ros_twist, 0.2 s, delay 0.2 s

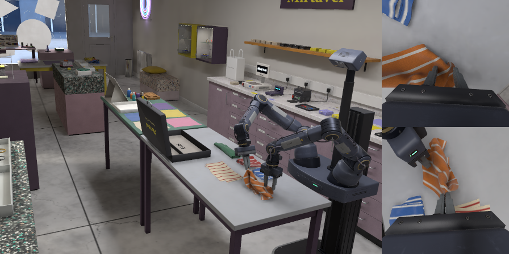R 510 -136 941, 0 42 -91, 98 -16 -7, 2. L 462 10 884, 0 0 -100, -35 94 0, 38. Base. Camera 1660 1432 1774, -43 -85 -30, -90 43 4

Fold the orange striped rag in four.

right_twist: {linear: {x: 0.000, y: 0.000, z: 0.000}, angular: {x: 0.00, y: 0.00, z: 0.00}}
right_gripper: {position: 0.003}
left_twist: {linear: {x: -0.005, y: 0.001, z: -0.009}, angular: {x: 0.00, y: 0.00, z: 0.00}}
left_gripper: {position: 0.038}
cmd_vel: {linear: {x: 0.000, y: 0.000}, angular: {z: 0.00}}
